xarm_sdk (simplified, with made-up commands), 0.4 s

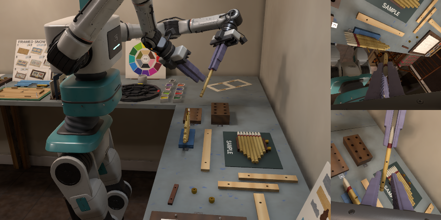R 457 59 262, 67 31 -68, 65 -69 33, 24. L 514 126 288, -36 -63 -69, 62 -71 33, 10. Base. Camera 447 -1201 628, -9 92 -37, 100 9 -3
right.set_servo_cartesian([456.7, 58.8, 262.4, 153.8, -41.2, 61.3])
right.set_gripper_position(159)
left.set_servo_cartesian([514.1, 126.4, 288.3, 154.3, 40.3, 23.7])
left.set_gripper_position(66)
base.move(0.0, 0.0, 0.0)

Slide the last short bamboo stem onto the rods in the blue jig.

right.set_servo_cartesian([480.2, 68.9, 241.6, 153.7, -41.8, 61.1])
left.set_servo_cartesian([514.2, 122.9, 289.4, 153.7, 41.7, 24.2])
left.set_gripper_position(0)
base.move(0.1, 0.1, 0.0)
